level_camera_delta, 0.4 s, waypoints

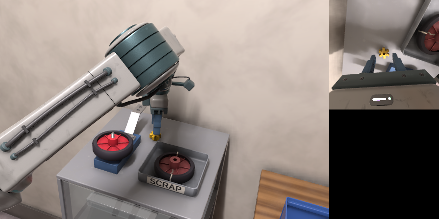R 9 543 819, -1 100 -1, 10 0 -99, 46. Camera 1475, 3 51 86, 100 -7 0

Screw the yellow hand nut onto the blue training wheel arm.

R500535500500499500500
